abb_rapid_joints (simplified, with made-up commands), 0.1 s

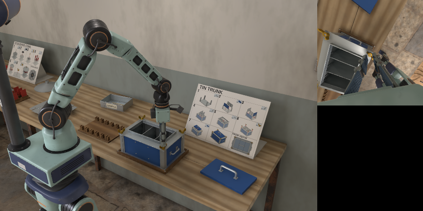R joints 55 28 21 114 -15 40 -156, 376 -270 172, 0 -1 -100, -75 -66 0, 20. Torso joints 440. Base. Camera -609 -979 972, 72 53 -45, 58 -81 -3
MoveAbsJ [55.0,28.0,20.7,114.4,-15.3,40.0,-156.0], v10, fine, tool0;
g_MoveTo 20.0;
Set_torso [440.3];
Set_base [0.0,0.0,0.0];

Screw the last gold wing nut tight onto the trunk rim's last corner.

MoveAbsJ [56.1,29.4,22.1,114.5,-17.5,38.9,-162.1], v80, fine, tool0;
Set_base [0.0,0.1,0.0];
